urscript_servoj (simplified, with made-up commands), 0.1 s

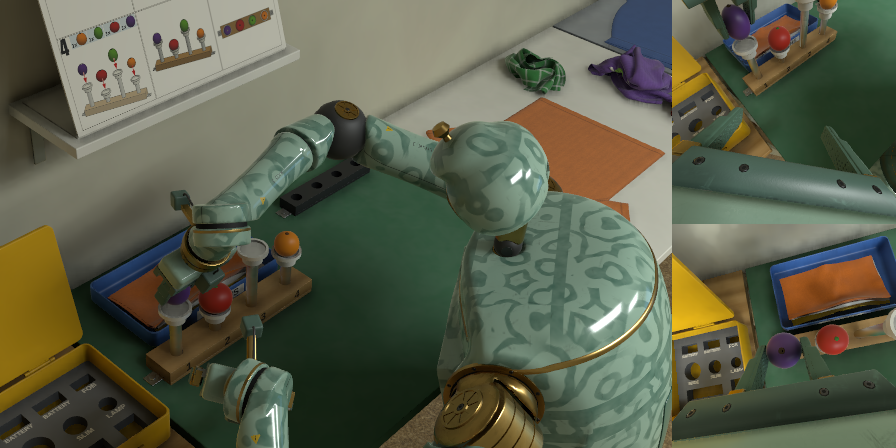R joints 121 4 -98 81 -140 115 66, 611 -13 165, 43 -24 -87, -47 -88 1, 45. L joints 60 55 -39 136 99 -80 7, 469 122 132, 34 -65 -68, -94 -22 -26, 110. Torso joints 185. Base. Camera 172 1055 1172, 15 -78 -60, -97 -24 7
right: servoj([2.1156, 0.0714, -1.7077, 1.4206, -2.4496, 1.9987, 1.1486])
right: rq_move(152)
left: servoj([1.0496, 0.9684, -0.6730, 2.3759, 1.7250, -1.3953, 0.1202])
left: rq_move(1)
set_torso([0.185])
set_base([0.000, 0.000, 0.0000])

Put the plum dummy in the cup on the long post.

right: servoj([2.1065, 0.0690, -1.7090, 1.4179, -2.4552, 1.9903, 1.1545])
right: rq_move(161)
left: servoj([1.0486, 0.9685, -0.6725, 2.3752, 1.7255, -1.3943, 0.1187])
left: rq_move(0)
set_base([0.000, 0.000, -0.0003])
